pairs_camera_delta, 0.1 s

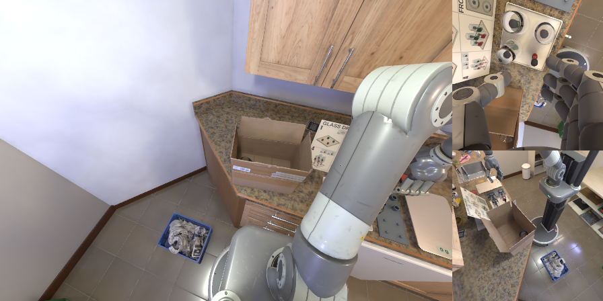R 640 110 656, 2 52 85, -11 85 -51, 53, tips 0 -39 176, 30 37 178, 0 37 178, -30 37 178. Base. Camera 1848, 0 -59 -80

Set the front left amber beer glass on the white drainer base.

position x=-39 y=-34 z=+8 rotation rx=+0.0 ry=-7.2 rz=-9.0 grip=-10 thumb thumb_x=+0 thumb_y=+6 thumb_z=+0 index index_x=+0 index_y=-6 index_z=+0 middle middle_x=+0 middle_y=-5 middle_z=+0 ring ring_x=+0 ring_y=-5 ring_z=+0 | base forward=+0 left=+0 turn_left=+0.0
